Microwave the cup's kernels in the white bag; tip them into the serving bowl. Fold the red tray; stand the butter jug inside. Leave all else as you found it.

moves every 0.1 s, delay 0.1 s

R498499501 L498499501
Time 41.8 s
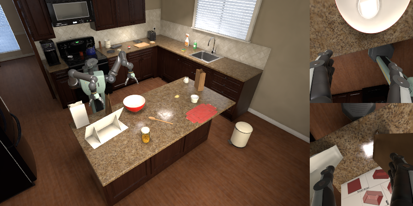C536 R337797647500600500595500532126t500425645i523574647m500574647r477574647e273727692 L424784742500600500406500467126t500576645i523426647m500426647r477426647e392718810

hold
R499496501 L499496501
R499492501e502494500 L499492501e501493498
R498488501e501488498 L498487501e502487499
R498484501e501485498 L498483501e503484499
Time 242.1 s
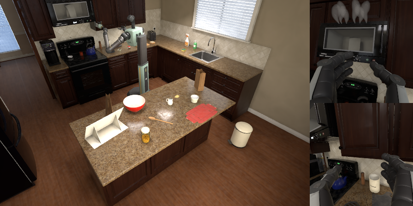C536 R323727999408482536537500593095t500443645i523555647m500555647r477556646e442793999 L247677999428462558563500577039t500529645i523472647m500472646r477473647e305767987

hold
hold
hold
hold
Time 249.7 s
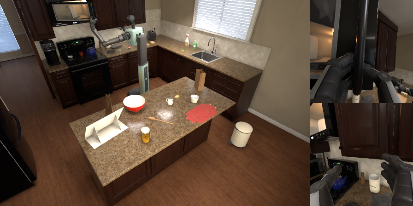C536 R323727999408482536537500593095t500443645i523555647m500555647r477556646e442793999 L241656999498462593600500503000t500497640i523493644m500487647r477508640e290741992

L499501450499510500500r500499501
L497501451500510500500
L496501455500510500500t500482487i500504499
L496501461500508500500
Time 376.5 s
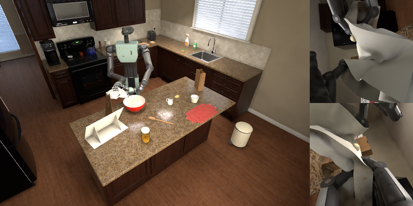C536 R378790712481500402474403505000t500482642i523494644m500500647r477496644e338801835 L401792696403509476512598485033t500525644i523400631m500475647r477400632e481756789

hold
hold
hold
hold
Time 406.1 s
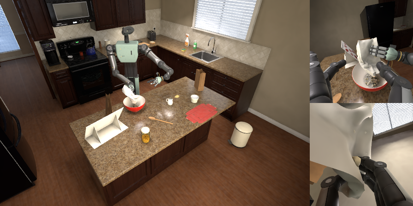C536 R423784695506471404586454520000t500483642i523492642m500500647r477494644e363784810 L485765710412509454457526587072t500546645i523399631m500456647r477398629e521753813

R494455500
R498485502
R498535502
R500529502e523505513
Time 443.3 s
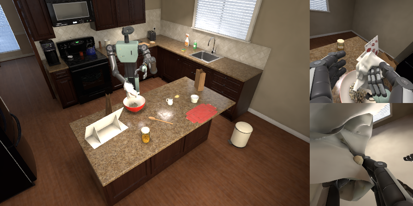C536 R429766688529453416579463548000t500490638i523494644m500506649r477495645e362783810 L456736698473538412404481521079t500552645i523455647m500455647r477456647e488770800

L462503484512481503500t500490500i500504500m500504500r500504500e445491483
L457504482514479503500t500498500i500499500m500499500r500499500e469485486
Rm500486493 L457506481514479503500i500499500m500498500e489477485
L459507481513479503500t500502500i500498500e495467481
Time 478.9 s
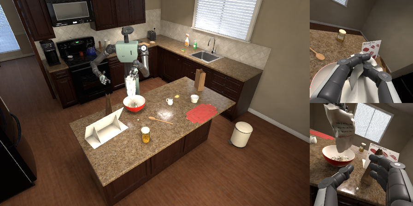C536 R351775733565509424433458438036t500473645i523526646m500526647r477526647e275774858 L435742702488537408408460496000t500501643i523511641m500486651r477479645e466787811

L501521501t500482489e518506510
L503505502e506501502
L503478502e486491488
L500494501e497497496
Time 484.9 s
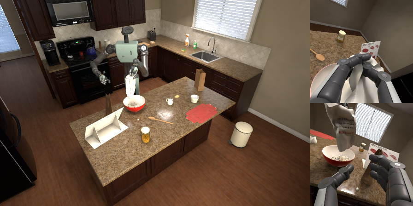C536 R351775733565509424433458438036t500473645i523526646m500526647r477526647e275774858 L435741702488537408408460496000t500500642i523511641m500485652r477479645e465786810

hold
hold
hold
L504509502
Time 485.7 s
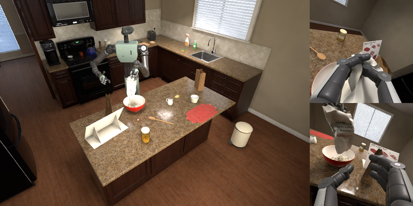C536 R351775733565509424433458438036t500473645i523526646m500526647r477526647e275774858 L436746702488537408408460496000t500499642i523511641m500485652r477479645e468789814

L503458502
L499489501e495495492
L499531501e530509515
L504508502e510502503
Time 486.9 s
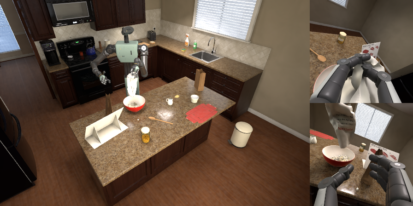C536 R351775733565509424433458438036t500473645i523526646m500526647r477526647e275774858 L438741703488537408409460496000t500499642i523511641m500484652r477479645e463787811

L504481502e484493489
L501475502e479491486
L499491501e492496494
Le500499499
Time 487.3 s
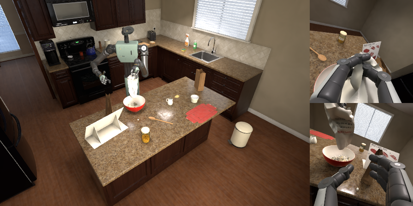C536 R352775733565509424434458438036t500473645i523526646m500526647r477526647e275774858 L438741703488537408409460496000t500499642i523511641m500485652r477479645e463787811

hold
hold
hold
hold
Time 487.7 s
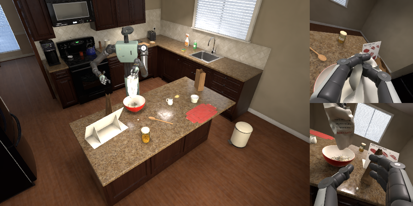C536 R351775733565509424433458438036t500473645i523526646m500526647r477526647e275774858 L438741703488537408408460496000t500499642i523511641m500485652r477479645e463787811

hold
hold
hold
hold
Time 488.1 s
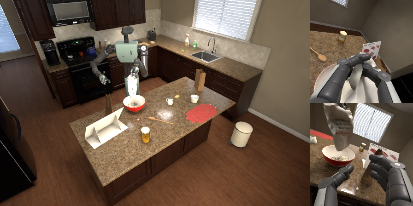C536 R351775733565509424433458438036t500473645i523526646m500526647r477526647e275774858 L438741703488537408408460496000t500499642i523511641m500485652r477479645e463787811

hold
hold
hold
hold
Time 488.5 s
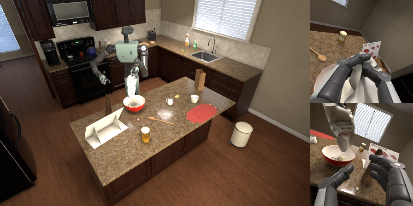C536 R351775733565509424433458438036t500473645i523526646m500526647r477526647e275774858 L438741703488537408408460496000t500499642i523511641m500485652r477479645e463787811

hold
hold
hold
hold
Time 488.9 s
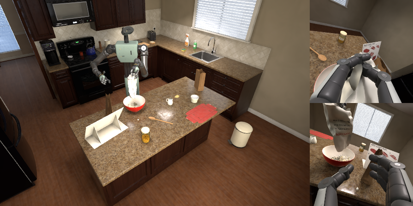C536 R351775733565509424433458438036t500473645i523526646m500526647r477526647e275774858 L438741703488537408408460496000t500499642i523511641m500485652r477479645e463787811

hold
hold
hold
hold
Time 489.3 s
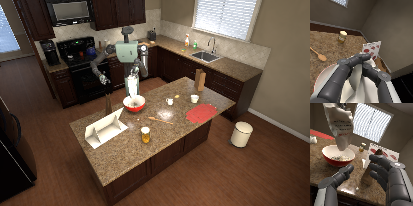C536 R351775733565509424433458438036t500473645i523526646m500526647r477526647e275774858 L438741703488537408408460496000t500499642i523511641m500485652r477479645e463787811

hold
hold
hold
hold
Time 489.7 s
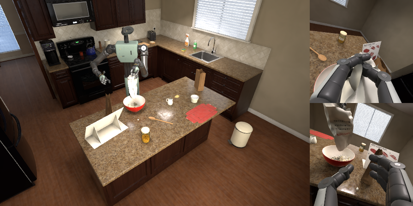C536 R351775733565509424433458438036t500473645i523526646m500526647r477526647e275774858 L438741703488537408408460496000t500499642i523511641m500485652r477479645e463787811

hold
hold
hold
hold
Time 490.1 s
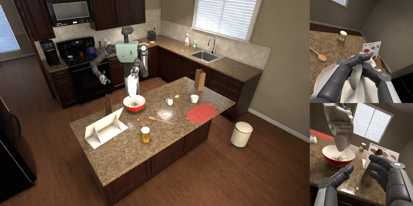C536 R351775733565509424433458438036t500473645i523526646m500526647r477526647e275774858 L438741703488537408408460496000t500499642i523511641m500485652r477479645e463787811

hold
hold
hold
hold
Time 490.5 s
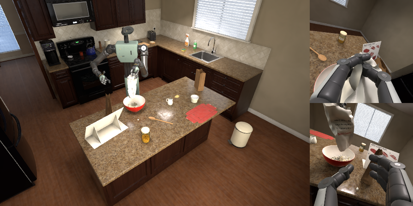C536 R351775733565509424433458438036t500473645i523526646m500526647r477526647e275774858 L438741703488537408408460496000t500499642i523511641m500485652r477479645e463787811

hold
hold
hold
hold
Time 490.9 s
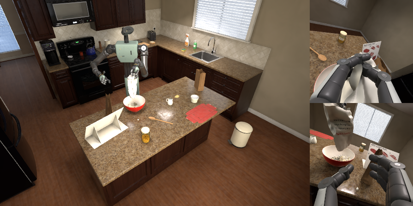C536 R351775733565509424433458438036t500473645i523526646m500526647r477526647e275774858 L438741703488537408408460496000t500499642i523511641m500485652r477479645e463787811

hold
hold
hold
hold
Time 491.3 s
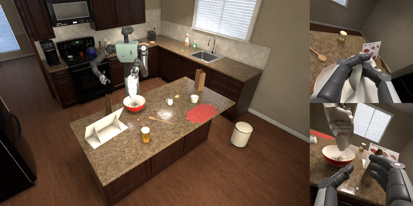C536 R351775733565509424433458438036t500473645i523526646m500526647r477526647e275774858 L438741703488537408408460496000t500499642i523511641m500485652r477479645e463787811

hold
hold
hold
hold
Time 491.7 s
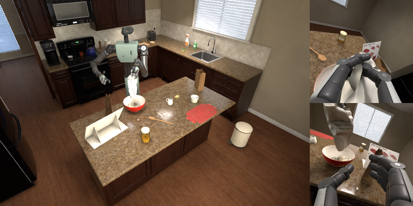C536 R351775733565509424433458438036t500473645i523526646m500526647r477526647e275774858 L438741703488537408408460496000t500499642i523511641m500485652r477479645e463787811

hold
hold
hold
hold
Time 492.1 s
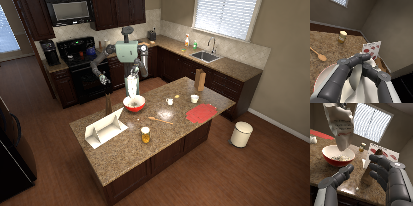C536 R351775733565509424433458438036t500473645i523526646m500526647r477526647e275774858 L438741703488537408408460496000t500499642i523511641m500485652r477479645e463787811

hold
hold
hold
hold
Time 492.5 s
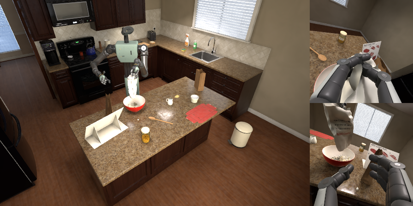C536 R351775733565509424433458438036t500473645i523526646m500526647r477526647e275774858 L438741703488537408408460496000t500499642i523511641m500485652r477479645e463787811

hold
hold
hold
hold
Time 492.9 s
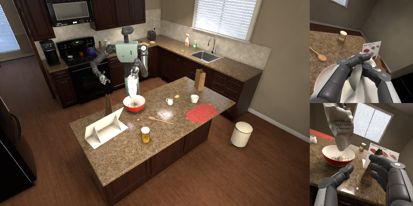C536 R351775733565509424433458438036t500473645i523526646m500526647r477526647e275774858 L438741703488537408408460496000t500499642i523511641m500484652r477479645e463787811

hold
hold
hold
hold
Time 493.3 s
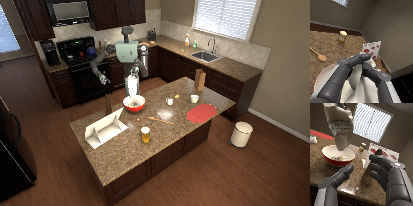C536 R351775733565509424433458438036t500473645i523526646m500526647r477526647e275774858 L438741703488537408408460496000t500499642i523511641m500484652r477479645e463787811

hold
hold
hold
hold
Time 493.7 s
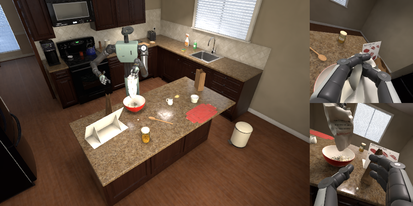C536 R351775733565509424433458438036t500473645i523526646m500526647r477526647e275774858 L438741703488537408408460496000t500499642i523511641m500484652r477479645e463787811

hold
hold
hold
hold
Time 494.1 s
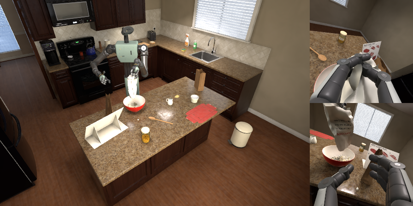C536 R351775733565509424433458438036t500473645i523526646m500526647r477526647e275774858 L438741703488537408408460496000t500499642i523511641m500484652r477479645e463787811

hold
hold
hold
hold
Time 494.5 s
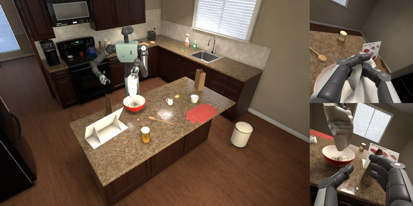C536 R351775733565509424433458438036t500473645i523526646m500526647r477526647e275774858 L438741703488537408408460496000t500499642i523511641m500484652r477479645e463787811

hold
hold
hold
hold
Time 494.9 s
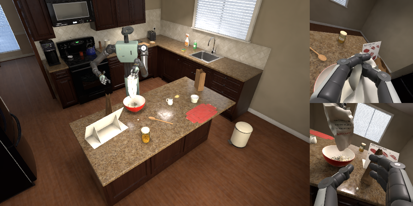C536 R351775733565509424433458438036t500473645i523526646m500526647r477526647e275774858 L438741703488537408408460496000t500498642i523511641m500484652r477479645e463787811

hold
hold
hold
hold
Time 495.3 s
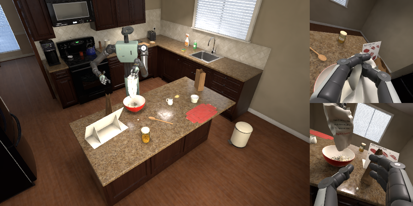C536 R351775733565509424433458438036t500473645i523526646m500526647r477526647e275774858 L438741703488537408408460496000t500498642i523511641m500484652r477479645e463787811

hold
hold
hold
hold
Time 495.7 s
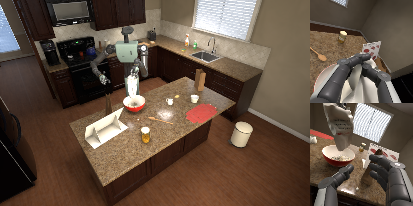C536 R351775733565509424433458438036t500473645i523526646m500526647r477526647e275774858 L438741703488537408408460496000t500498642i523511641m500484652r477479645e463787811

hold
hold
hold
hold
